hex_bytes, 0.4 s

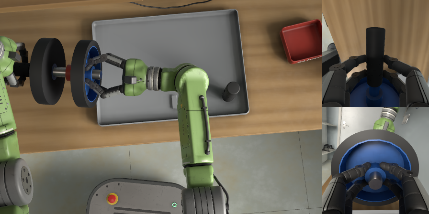R -200 1082 266, -99 11 10, 6 -33 94, 16, tips 19 -15 145, 18 16 145, -18 17 145, -18 -17 145. L -392 1094 285, 2 100 0, 9 0 100, 28, tips 19 21 146, 18 -23 146, -18 -23 146, -18 21 145. Camera 1284, -2 99 17, 100 2 0

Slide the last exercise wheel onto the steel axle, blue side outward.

7F87FD97A800800800FEF8008008008008008008008008008008008008018048048018017EEE4D800800800800800800800800800800800800
